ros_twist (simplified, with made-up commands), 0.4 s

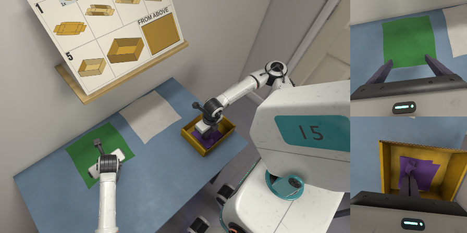R 394 -143 27, 0 -1 -100, -14 -99 1, 2. L 617 282 76, 47 -5 -88, -11 -99 0, 115. Base. Camera 183 332 969, 36 -41 -84, -73 -69 2

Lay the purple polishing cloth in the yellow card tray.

right_twist: {linear: {x: -0.001, y: 0.001, z: -0.006}, angular: {x: 0.00, y: 0.00, z: 0.00}}
right_gripper: {position: 0.000}
left_twist: {linear: {x: 0.000, y: 0.000, z: 0.000}, angular: {x: 0.00, y: 0.00, z: 0.00}}
left_gripper: {position: 0.115}
cmd_vel: {linear: {x: 0.000, y: 0.000}, angular: {z: 0.000}}
